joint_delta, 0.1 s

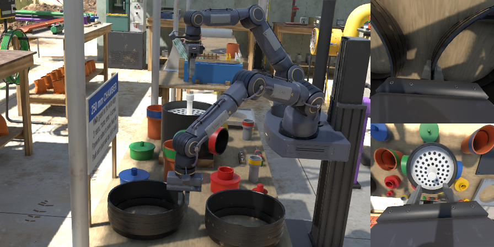R joints -29 43 4 59 -20 89 24, 523 -2 1060, 0 0 -100, 19 -98 0, 54. L joints 36 63 -18 46 2 59 47, 498 605 720, 0 -1 -100, 100 1 0, 6. Torso joints 469. Base. Camera 433 1898 1420, 5 -95 -30, -100 -7 4

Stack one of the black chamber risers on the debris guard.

R517479498523499493483500 L492476497512498512501495
